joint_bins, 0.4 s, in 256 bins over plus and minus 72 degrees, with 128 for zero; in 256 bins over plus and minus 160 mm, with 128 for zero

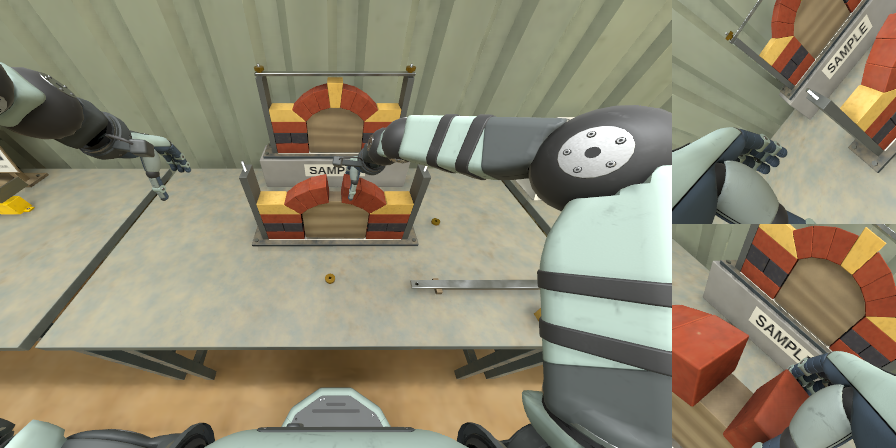R joints 135 6 36 81 25 -17 -2, 626 -37 212, -2 24 -97, 100 4 -1, 74, tips 13 -4 105, 18 83 105, 3 83 105, -11 83 102. L joints 163 50 44 100 69 -19 -45, 494 321 331, 0 0 -100, -100 1 0, 74, tips 13 4 105, 18 -83 105, 3 -83 105, -10 -83 102. Torso joints 723. Base. Head 0 48. Camera 133 1 604, 67 0 -74, 0 -100 0

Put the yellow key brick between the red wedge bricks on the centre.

140 132 128 131 133 120 129 236 128 128 128 128 128 128 128 128 128 128 128 128 128 128 128 128 128 128 128 235 128 128 128 128 128 128 128 128 128 128 128 128 128 128 128 128 128 128
